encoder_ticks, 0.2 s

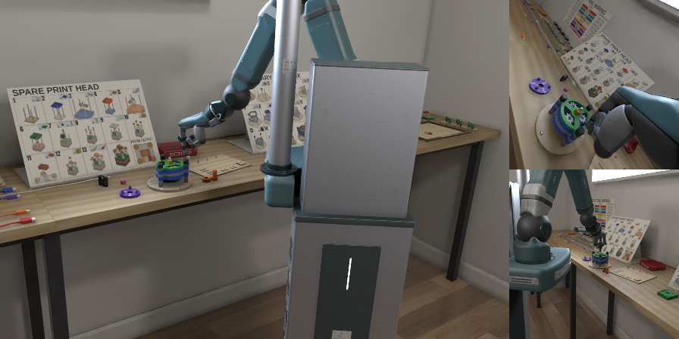R joints -65 16 138 -22 0, 243 436 108, 8 18 -98, 41 89 20, 0, tips 21 44 80, 17 47 124, 6 43 74. Torso joints 609. Base. Camera -1191 221 558, 94 1 -33, 2 -100 4
1303,2228,3616,1794,2048,0,21,44,80,17,47,124,6,43,74,609,0,0,2048

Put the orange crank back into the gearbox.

1301,2225,3554,1945,2050,0,21,44,80,18,45,124,6,43,75,609,0,0,2048
